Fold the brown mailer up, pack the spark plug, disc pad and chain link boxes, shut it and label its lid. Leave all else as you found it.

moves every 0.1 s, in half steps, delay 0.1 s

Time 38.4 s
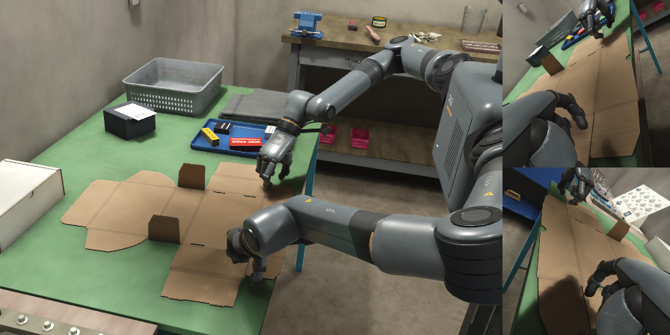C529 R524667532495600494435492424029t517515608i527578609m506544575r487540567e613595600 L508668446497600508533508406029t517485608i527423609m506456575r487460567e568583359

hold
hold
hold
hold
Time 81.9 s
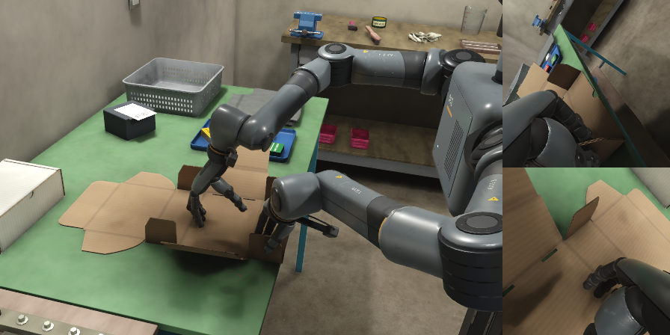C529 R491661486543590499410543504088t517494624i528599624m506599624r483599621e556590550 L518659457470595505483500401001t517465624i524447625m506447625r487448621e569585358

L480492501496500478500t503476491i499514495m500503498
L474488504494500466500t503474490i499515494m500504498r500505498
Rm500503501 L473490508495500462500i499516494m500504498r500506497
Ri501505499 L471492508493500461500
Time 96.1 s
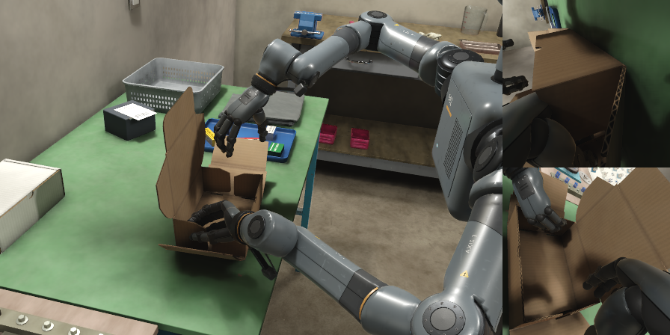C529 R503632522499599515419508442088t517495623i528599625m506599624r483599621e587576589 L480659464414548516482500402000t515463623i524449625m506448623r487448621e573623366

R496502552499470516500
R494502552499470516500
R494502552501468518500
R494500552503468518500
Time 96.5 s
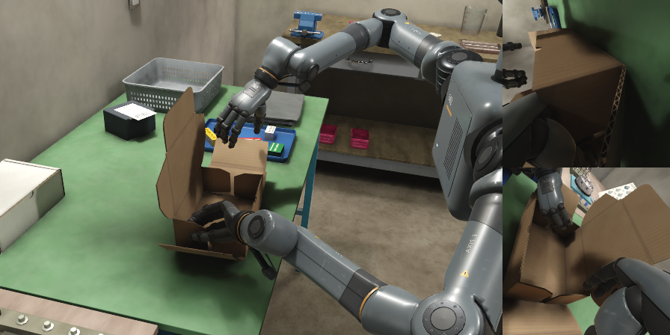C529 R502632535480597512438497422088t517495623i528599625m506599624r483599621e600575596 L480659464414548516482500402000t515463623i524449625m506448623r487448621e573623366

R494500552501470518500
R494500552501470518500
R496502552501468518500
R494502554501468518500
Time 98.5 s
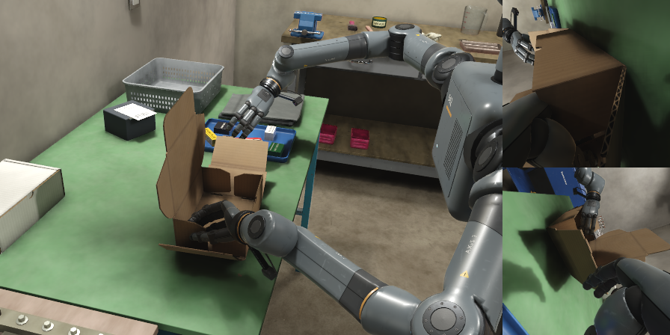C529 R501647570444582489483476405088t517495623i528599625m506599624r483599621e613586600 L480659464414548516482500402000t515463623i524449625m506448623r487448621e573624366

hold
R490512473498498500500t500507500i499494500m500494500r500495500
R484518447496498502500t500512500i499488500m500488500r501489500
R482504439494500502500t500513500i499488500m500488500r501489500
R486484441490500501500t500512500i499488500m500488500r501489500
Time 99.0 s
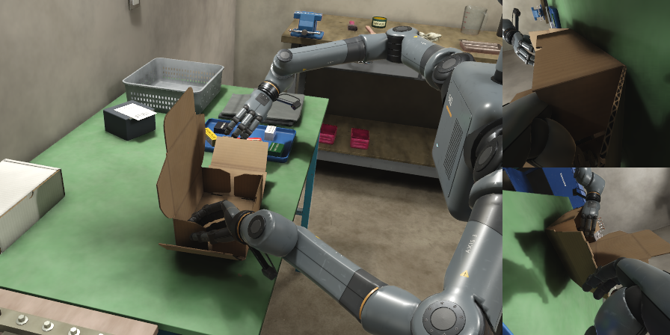C529 R499649562444582487484473405071t517503624i528590625m506591624r483591621e610588599 L480659464414548516482500402000t515463623i524449625m506448623r487448621e573624366

R488472441490500501500t500507500i499494500r501493500e488492497
R486474439488500503500t500508500i500496500m500498500r501493500
R483484427482500505500t500517498i499492499m500496499r501494500e490526497
R484496417478500504500t501526496i499486499m500493499e484554493
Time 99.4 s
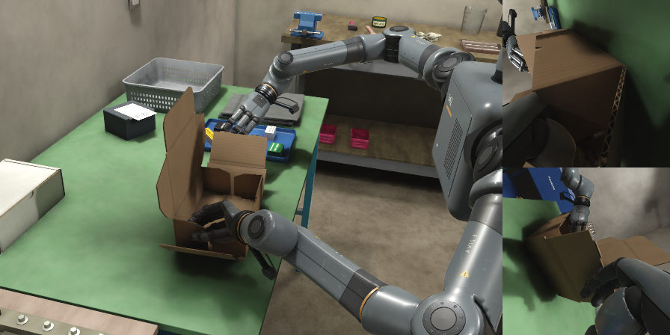C529 R497644549442579479484464408052t517514624i527582625m506582624r484582621e608590599 L480659464414548516482500402000t515463623i524449625m506448623r487448621e573623366

R484506419478500502500t502525495i499485498m500491499r500497500e487560491
R483510425482500503500t499491502i500502501m500498501e481558487
R485514429490500503500t499482503
R487516433
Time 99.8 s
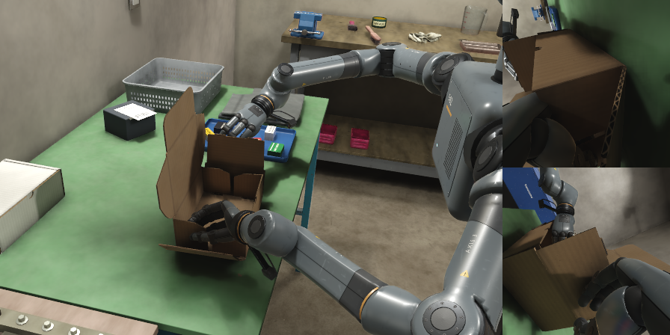C529 R494644533441574468485451414020t518535621i526569624m506575624r485578621e605599597 L480659464414548516482500402000t515463623i524449625m506448623r487448621e573623366

R487526435i500504500
R488536437
R493536457i501508501 L496516496
R495522480i501509501
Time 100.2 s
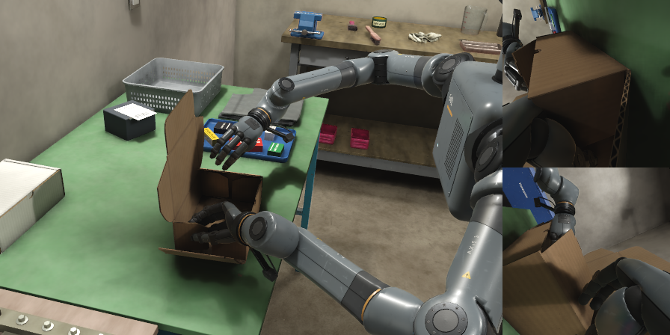C529 R492648520440573467485450415041t517516624i526572624m506577625r485578621e599603594 L481660464413547516482500402000t515462623i524448625m506448623r487449621e574624366

hold
R500504504 L496516498
hold
Ri500498500
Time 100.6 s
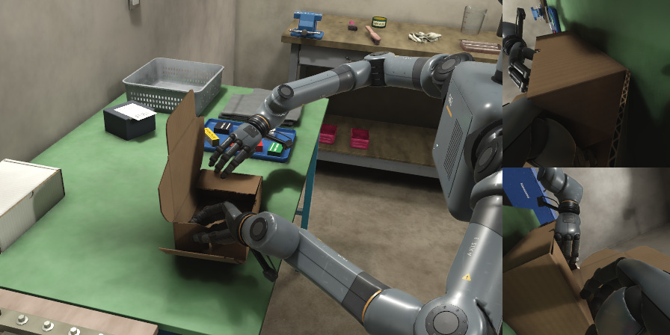C529 R492650517440573467485450415047t517516623i527582625m506577625r485578621e598604593 L481660464413547516483500402000t515462623i524448625m506448623r487449621e574625366

R496506498502498498500t500503500i500501500m500497500r500497500
R491514485513496493500t500505500m500495500r500495500e470466494
R488522473525494488500i500501500m500495500r500495500e447436486
R487526479531494484500t500504500m500495500r500494500e443432480
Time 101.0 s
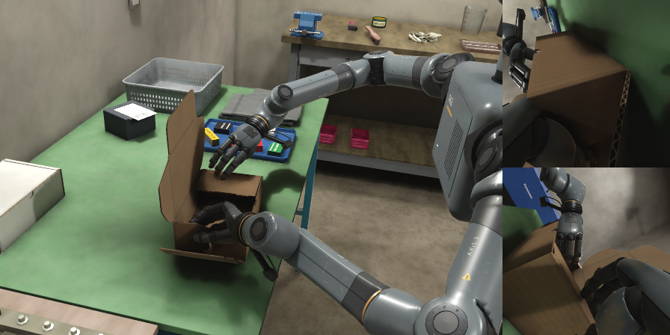C529 R491652515443577471486456411043t517519624i527583625m506574625r485574621e592597592 L481660464413547516482500402000t515462623i524448625m506448623r487449621e574625366

R493532491529494484500t500504500m500500499r500494500e450440476
R494530502525496486500m500501500r500494500e461452479
R496526504521498487500t500503500i500497500m500498500r500502500
R496522502517500489500t500504499i500496500m500496500
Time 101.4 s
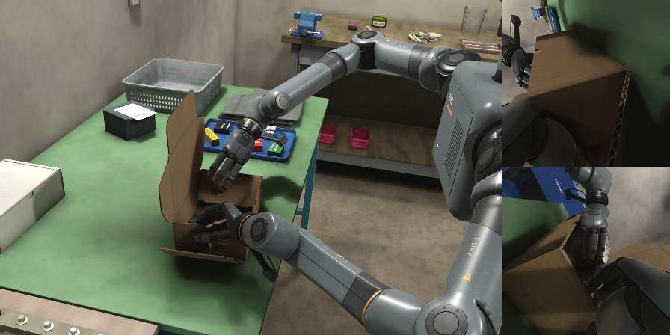C529 R490657513452586484486474404040t517523624i527583625m506575624r486568621e585589588 L481660464413547516482500402000t515462623i524448625m506448623r487449621e574625366

R496520502517500489500t500504499i500496500m500495500r500503500
R496520500517500489500t500504499i500497500m500495499r500499499
R494518500517500487500t500504499i500497499m500494499
R494516500517500487500t500505499i500497499 Lt503483494i499512494
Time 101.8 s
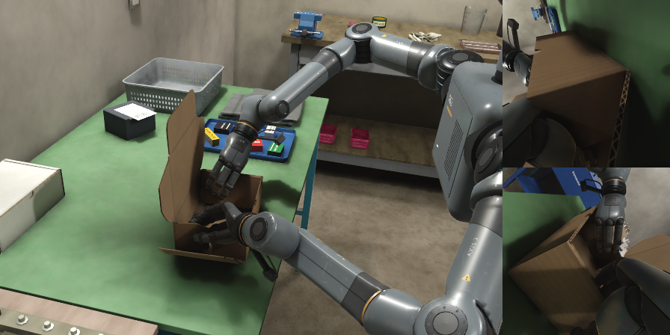C529 R490661514459591495485488402033t517526623i526579625m506573625r485571621e579583584 L481660464413547516482500402000t515462623i524448625m506448623r487449621e574625366

R496516500515500489500t501505499i500497499m500495499
R498512502511500493500t501506499i500497500
R498508504t501507499i500497501m500496500
R500506506t501507498i500497500m500494499
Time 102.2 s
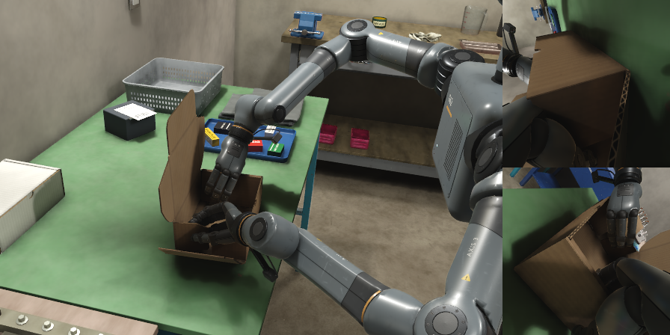C529 R490664514466594506485500401026t517530622i526575624m506570624r485570620e575581580 L481660464413547516482500402000t515462623i524448624m506448623r487449621e574625366

R499508508t501508498i500496500m500493499
R497508508498500500500t501509498i500495499m500491498r500499500
R499506508496500500500t501509498i500494499
R499506510496500500500t501510497
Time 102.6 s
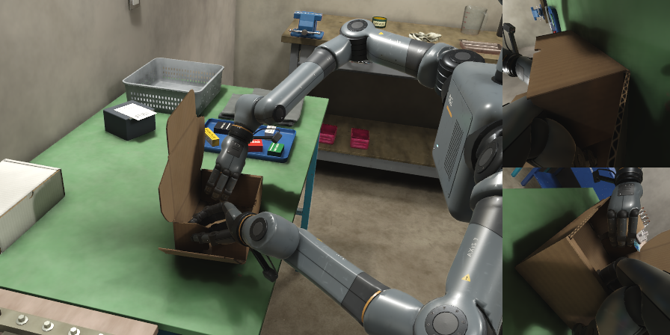C529 R490664515465594504485499401024t517531622i526574624m506570624r485570620e576582581 L481660464413547516483500402000t515462623i524448624m506448623r487449621e574625366

R499506510494500500500t501511497i500494499m500490498r500499500
R497506510494500500500t501512497i500493499
R497506512492502499500t502512496i499492498m500489497r500498500
R499506512492502501500t502513496m500488497
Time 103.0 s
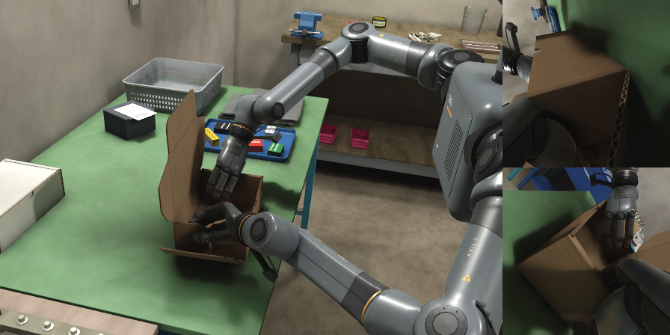C529 R490664515465594500486495401022t517533622i526573624m506571625r485569620e577584583 L481660464413547515483500402000t515462623i524448624m506448623r487449621e574625366

R499504512492500501500i499491498m500487496
R497504512490500499500t502513495i499491498r500497499
R495504512490502501500t502514495i499490498m500486496
R497504510492502501500
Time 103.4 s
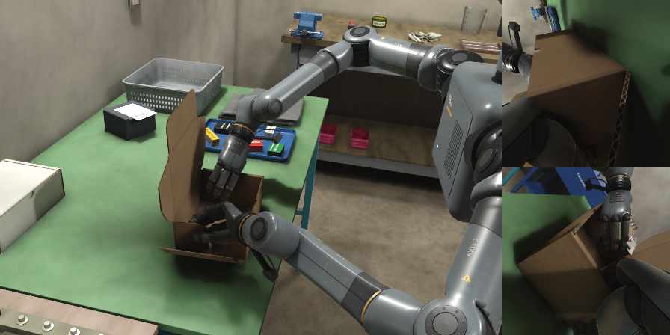C529 R491664516465593493486488402021t517534621i526573624m506571625r485569621e580588585 L481660464413547515483500402000t515462623i524448624m506448623r487449621e574625366

Rt502515495i499489498r500496499
R495502508498502500500t503517494i499489497m500485495
R495502508498502500500
R496502506m500486495r500496499
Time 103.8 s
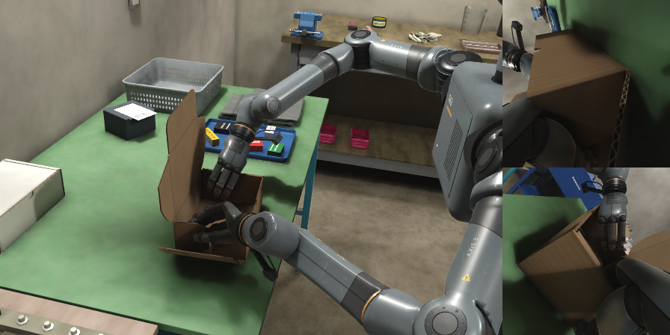C529 R491664516464593491486485402016t517536621i526569624m506568625r486568620e580588585 L481660464413547516483500402000t515462623i524448624m506448623r487449621e574625366

Rt503516494
Ri500493499m500487496
R496502502
hold
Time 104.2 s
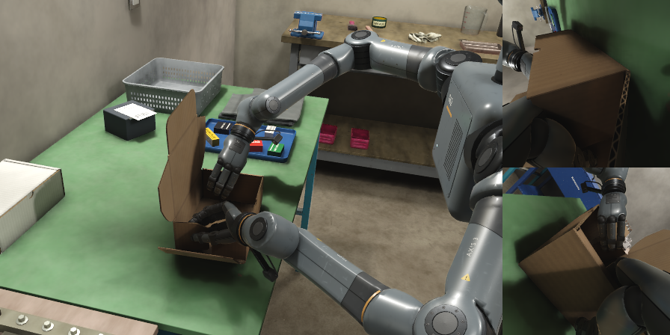C529 R491664517464593491485485402010t517539621i525565623m506565624r486566620e581589585 L481660464413547516482500402000t515462623i524448624m506448623r487449621e574625366

Rt502516494i500493498m500487495r500497500
R496502502496500500500 L494516496
R494502502492500495500
R494502500488500495500t503516494i500495499m500488496r500497499e502514500
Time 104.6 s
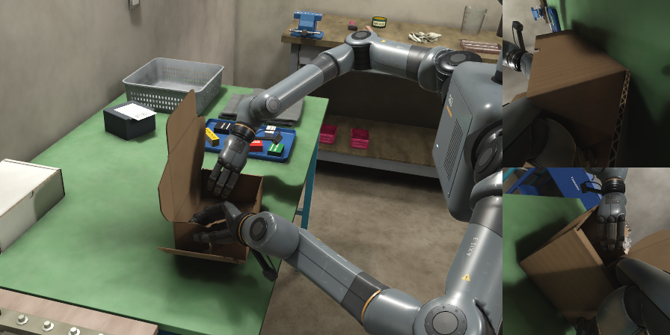C529 R491664517464593490485484402007t517540621i525563623m506563624r486565620e581589585 L481660464413547516482500402000t515462623i524448624m506448623r487449621e574625366

R496502498492500497500
R496502498 L496516496
hold
Rt503517494i500496499m500488495r500497500
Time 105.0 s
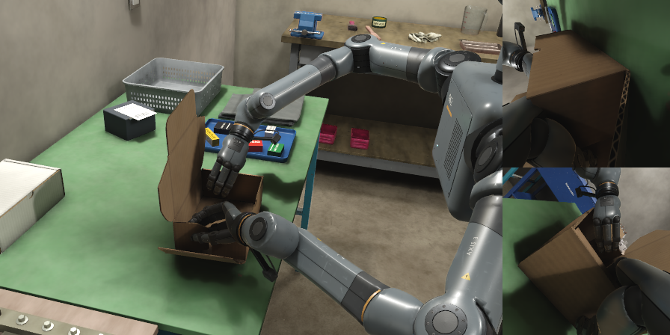C529 R491664517466593485485479403004t517540621i525561623m506561624r486564620e581591585 L481660464413547516482500402000t515462623i524448624m506448623r487449621e574625366

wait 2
R496504496512502507500t503515494i500497499r500496499
R498504494521504514500t502512496i500499500m500489496
R498504494525504516500t502509497i501500500m500490496
R496504496525504518500t502508497i500501500r500497499
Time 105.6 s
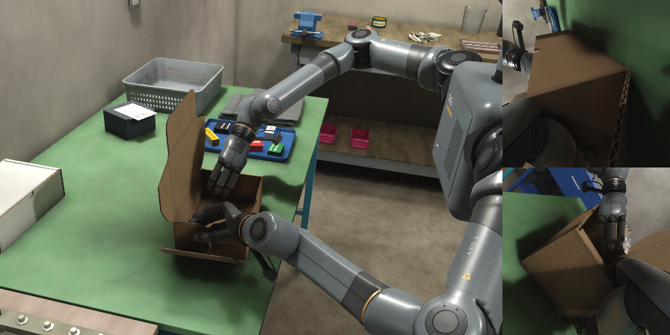C529 R491664517461592493485486402004t517540622i525561623m506561625r486563620e580586585 L481660464413547516482500402000t515462623i524448624m506448623r487449621e574625366

R498504498515502519500t501508497i501502500m500491496 L496516498
R500504500503500518500t501507498r500499500
R502506498497500518500t501506498i500499500m500492496
R504508496497500520500
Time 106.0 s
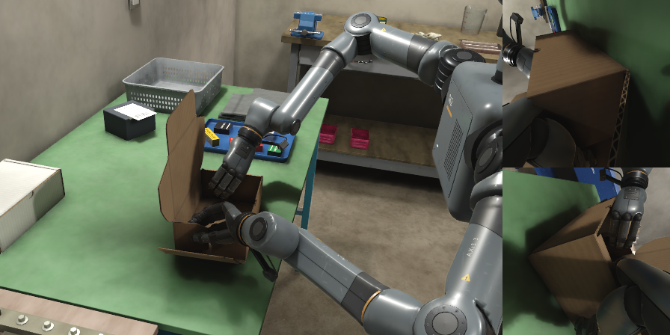C529 R491664517449586504485496401006t517539622i525563623m506560625r486562620e579578584 L481660464413547515483500402000t515462623i524448624m506448623r487449621e574625366

R504512496500502526500m500493497
R502518500504502528500
R502526504505502518500t502511496m500497499
R502532506
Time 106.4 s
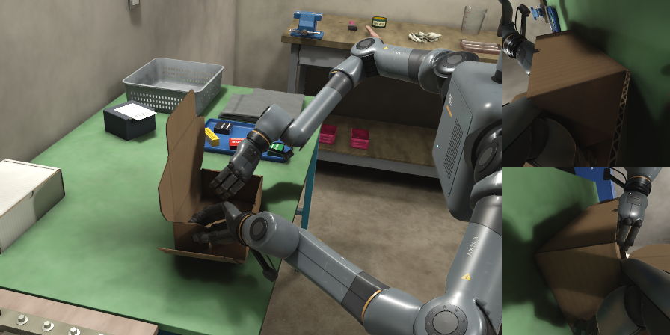C529 R491663516436577504484493401007t517536623i525561623m506558624r486561620e589597590 L481660464413547515483500402000t515462623i524448624m506448623r487449621e574625366

R502532506
Rt501511497
R500532506i500501500
hold
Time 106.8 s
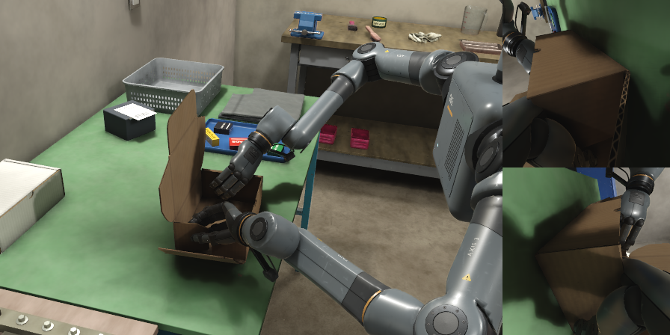C529 R491664516436577506483493402007t516536623i525562623m506559624r486561620e589598590 L481660464413547515483500401000t515462623i524448624m506448623r487449621e574625366

R500534506
R500540506
R500548506
hold
R494504502500500500500 L494504502500500500500
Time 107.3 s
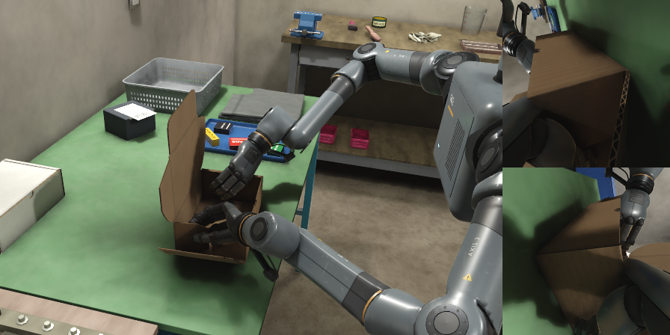C529 R491664516437577506483493402008t516536623i525562623m506558624r486561620e589598590 L481660464413547515483500401000t515462623i524448624m506448623r487449621e574625366

hold
Ri500499500m500495498
Rm500495499
L498506500500500500500
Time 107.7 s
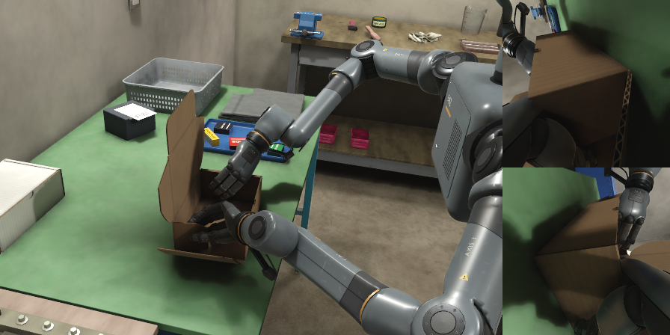C529 R491664516438578506482493402007t516537623i525562623m506559624r486562620e588596590 L480660464413547515483500401000t515462623i524448624m506448623r487449621e574625366

hold
Li499513495m500503499r500501500
Rt501511496
R500512502502498506500
R504518504501496512500
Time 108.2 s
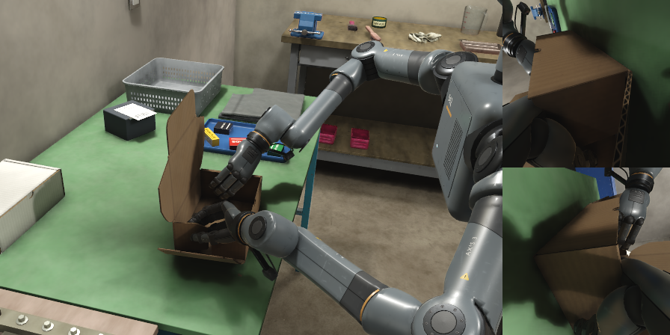C529 R491664516437578506482493402007t516537623i525561623m506559625r486562620e589598590 L481660464413547515483500401000t515462623i524448625m506448623r487449621e574625366

R504520504501494510500
R502522506501496508500t502512496
R502522506 L496506500
hold
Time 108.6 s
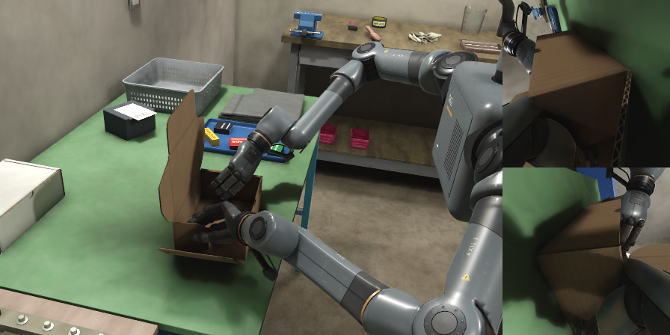C529 R491664516436576505483493402007t516536623i525561623m506558625r486561620e589598590 L481660464413547515483500401000t515462623i524448625m506448623r487449621e574625366

hold
L498504500t503485495i499512495r500502499
L498502500t501493498i500505498m500501499r500501500
L498500500t500501500i500499500m500499500r500499500
L496498500
L496498500t500502500i500498500m500498500r500498500
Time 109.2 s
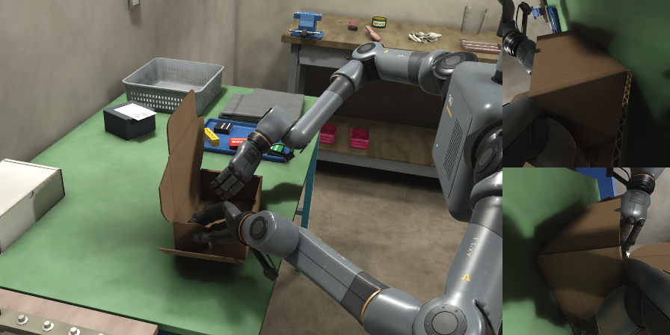C529 R491664516436577506483493402007t516536623i525561623m506558625r486561620e589598590 L481659464413547515483500401000t515463623i524447625m506447623r487449622e574624366

L498492498t500502500i500498500m500498500r500497500
L507462486505500490500t500504500i500496500m500496500r500496500
Rm500495498 L514432473507500480500t501509500i501488500m500489501r499487500
L509428459506500474500t501514500i501489499m500488500r499483500
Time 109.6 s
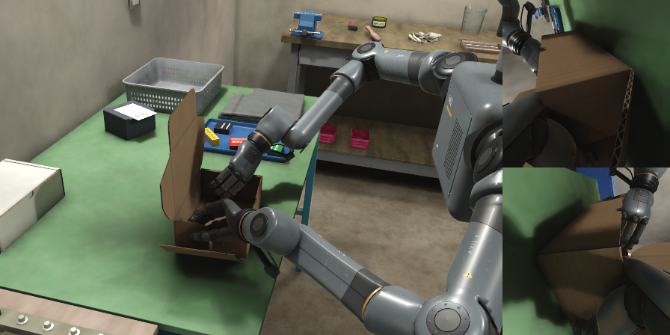C529 R491664516436577505483493402007t516537623i525561623m506559625r486561620e589598590 L482656462415550515483502401005t515466623i524444625m506445623r487446621e573620364

Ri500499500 L500442450504502470500t501517500i501486499m500485500r498482500
L491462453502502474500t501512500i501486500m500487501
L485480459499500482500t500506500m500490501r499492499
L486488467499500484500
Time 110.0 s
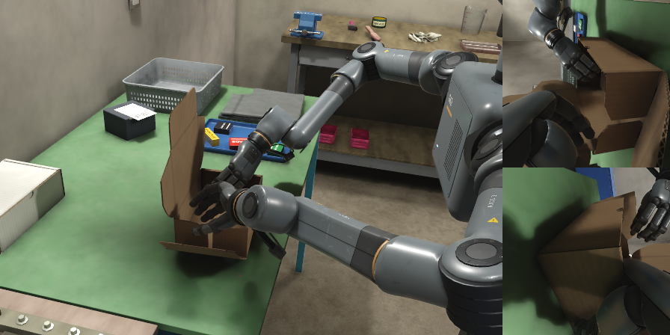C529 R491664516436576505484493402006t517537623i525561623m506559625r486561620e589598590 L482643451427566517484508402040t517483623i526426625m506426624r485426621e570584357

L488490467499500484500m500497500
L489488463499502482500r500499500
L484482449500504474500
L481476434500504468500
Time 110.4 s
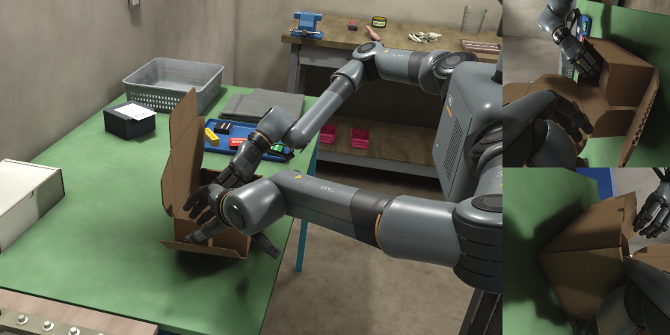C529 R491664516436576505484492402006t517537623i525561623m506559625r486561620e589598590 L480641443433573517485509402045t516484623i526423625m506422625r485422621e571578358

L477476426502504468500
L476484420504504472500
L480508416509502485500
L485534423512498497500
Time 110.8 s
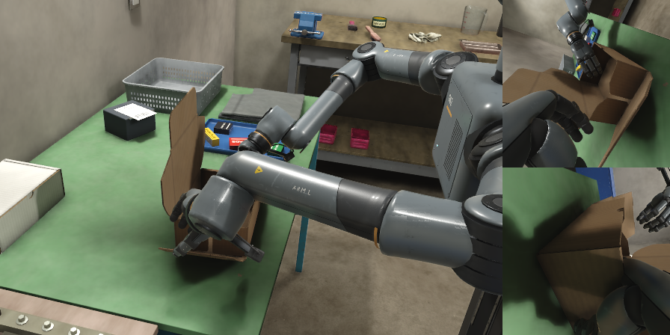C529 R491664516436576505484492402006t517537623i525561623m506559625r486561620e589598590 L476636427451585520484514402045t516484623i526423625m506422625r485422621e571578358

L490560443514498503500
L492568467512500503500
L495544488
hold
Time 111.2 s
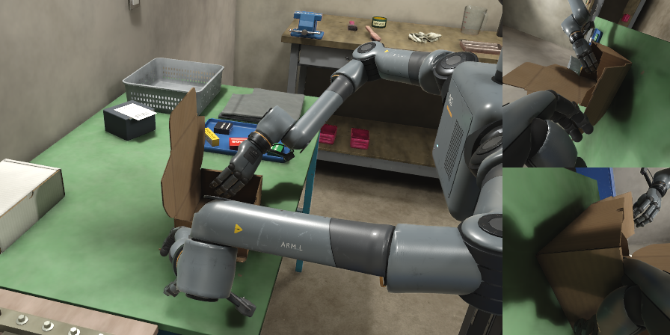C529 R491664516436576505484493402006t516537623i525561623m506559625r486561620e589598590 L475647414451582529485524404045t516484623i526423625m506422625r485422621e572584356

hold
L498502502
L499504508500498500500
L508508527502496498500
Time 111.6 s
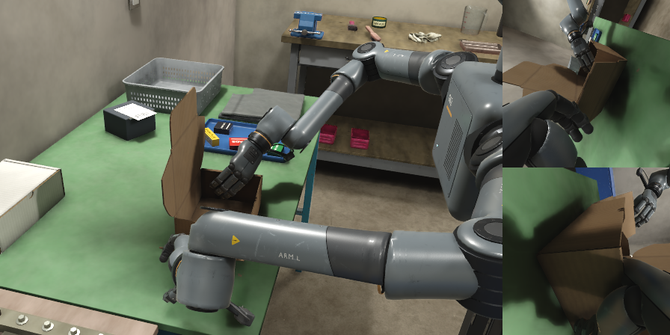C529 R491664516436576505484492402006t517537623i525561623m506559625r486561620e589598590 L474648414451582529485524404045t516484623i526423625m506422625r485422621e571585357

L515506543504496498500
L512494553508498499500e504512496
L508480555510500499500e500514498
L506478553510500499500e500514498
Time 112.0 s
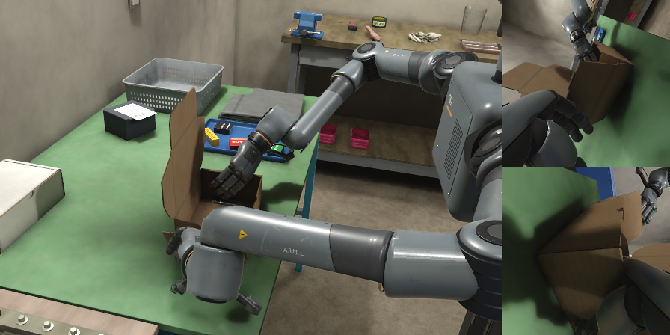C529 R491664516436576505484493402006t516537623i525561623m506559625r486561620e589598590 L477648422451581531487528405045t516484623i526423625m506422624r485422621e572586356

L506478559512500499500e500522500
L507486571518500497500e496540504
L509496577524500496500e495564508
L507506573522500498500e497568510
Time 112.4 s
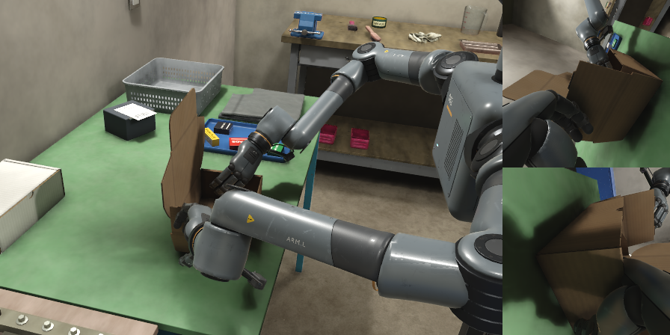C529 R491664516436576505484493402006t516537623i525561623m506559625r486561620e589598590 L479643438452578541488540409045t516484623i526423625m506422624r485422621e572596357

L507514567518500497500
L507516565
L506522563
L506532561
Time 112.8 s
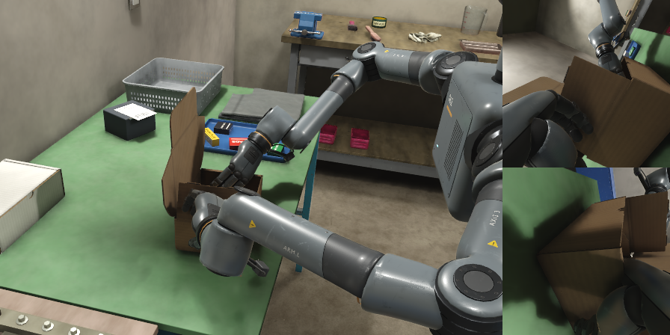C529 R491664516436576505484493402006t516536623i525561623m506559625r486561620e589598590 L481645452453573549488550414043t516484623i526426624m506422624r485422621e569604360

L508542557i501492501
Rt502514496 L505532540i501485502
L499518518i501488501
hold
